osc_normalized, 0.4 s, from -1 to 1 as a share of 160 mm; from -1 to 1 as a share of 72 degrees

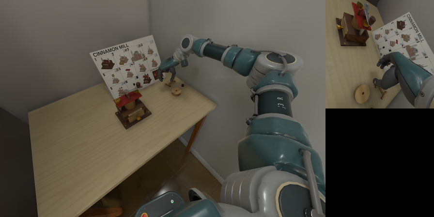R 641 -282 127, 7 -5 -100, 52 85 -1, 40, tips 15 20 124, 24 74 125, 6 74 125, -10 40 66, -22 39 59. Base. Camera 124 -36 552, 59 -25 -77, -40 -92 0

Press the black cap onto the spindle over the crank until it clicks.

[0.125, -0.546, -0.310, -0.036, -0.037, -0.404, 0.17, 0.000, 0.000, 0.000, 0.000, 0.000, 0.000, 0.000, 0.000, 0.000, 0.000, 0.000, 0.000, 0.000, 0.000, 0.000, 0.000, 0.000, 0.000]
